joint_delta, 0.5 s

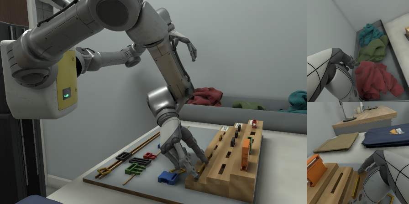R joints 106 57 -127 110 -115 89 29, 586 -392 50, 66 -29 -69, -44 -90 -4, 48, tips 11 7 134, 17 96 136, 7 48 74, -11 44 67. L joints 61 73 -22 124 75 -100 56, 591 325 294, 0 0 -100, -100 0 0, 104, tips 9 10 133, 25 -112 135, 6 -113 135, -11 -113 131. Torso joints 591. Base. Camera 490 -986 329, -3 98 -19, 100 3 0

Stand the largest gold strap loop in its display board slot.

R524512502538512524509506t499495500i500499500m500500506r500500504 L500501501501501500501500 B500500500
